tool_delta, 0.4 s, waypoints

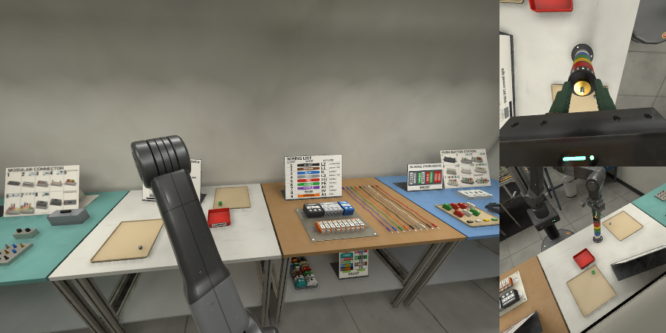R -366 473 649, 0 100 0, 24 0 -97, 36. Camera 1528, 0 44 90, 100 0 0

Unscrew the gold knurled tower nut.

R500500500500500602500
